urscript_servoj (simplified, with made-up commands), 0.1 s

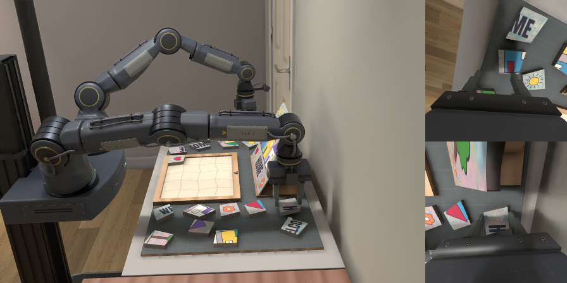R joints 6 78 19 18 -35 85 -93, 701 -241 37, -1 5 -100, 100 7 -1, 54. L joints 4 56 -13 57 -10 64 8, 621 322 48, 0 0 -100, 27 -96 0, 66. Torso joints 507. Base. Camera 535 -1330 697, -3 92 -39, 100 1 -6
right: servoj([0.1109, 1.3645, 0.3262, 0.3135, -0.6172, 1.4868, -1.6236])
right: rq_move(129)
left: servoj([0.0767, 0.9742, -0.2256, 0.9913, -0.1724, 1.1242, 0.1403])
left: rq_move(101)
set_torso([0.507])
set_base([0.000, 0.000, 0.0000])

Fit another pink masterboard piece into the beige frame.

right: servoj([0.1303, 1.2580, 0.3267, 0.4757, -0.6112, 1.4490, -1.5803])
right: rq_move(133)
left: servoj([0.0766, 0.9735, -0.2257, 0.9926, -0.1725, 1.1235, 0.1404])
set_base([0.000, 0.000, 0.0001])
